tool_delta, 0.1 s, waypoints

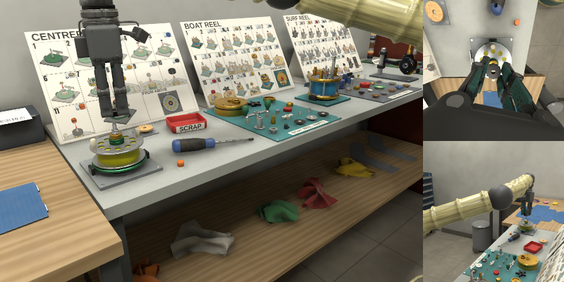R -197 173 603, 0 100 -1, 32 -1 -95, 27. Base. Camera 313, -1 39 92, 100 3 0

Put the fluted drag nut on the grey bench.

R614440483500500575473 B500500500
